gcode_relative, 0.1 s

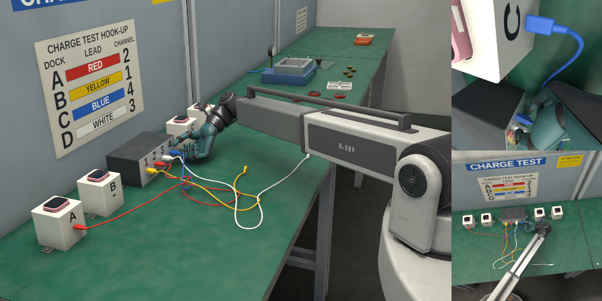R 666 -488 47, 68 73 6, 3 5 -100, 11, tips 15 26 122, 15 69 123, 7 36 86, -9 31 77, -18 32 69. Base. Camera 304 737 590, 15 -90 -40, -99 -15 -3

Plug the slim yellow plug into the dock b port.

G91 G1 X-4.0 Y-3.1 Z0.9 A0.0 B0.0 C0.0 S9.2
M100 (thumb) 0.0 1.4 0.0
